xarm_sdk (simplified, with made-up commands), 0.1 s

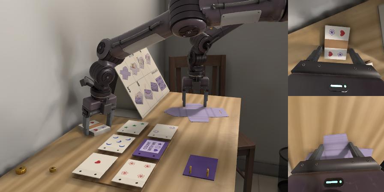R 537 13 12, 0 0 -100, -77 -64 0, 81. L 638 473 16, 21 -1 -98, -3 -100 0, 88. Base. Camera -109 1010 406, 66 -69 -29, -72 -69 -1
right.set_servo_cartesian([537.3, 12.7, 12.0, -180.0, 0.0, -50.3])
right.set_gripper_position(629)
left.set_servo_cartesian([637.6, 473.1, 15.9, -180.0, -12.1, -1.6])
left.set_gripper_position(680)
base.move(0.0, 0.0, 0.0)

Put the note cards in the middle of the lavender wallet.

right.set_servo_cartesian([537.2, 13.2, 11.2, -180.1, 0.0, -50.3])
right.set_gripper_position(714)
left.set_servo_cartesian([637.6, 473.5, 15.9, -180.1, -12.2, -1.5])
left.set_gripper_position(487)
base.move(0.2, 0.1, 0.0)
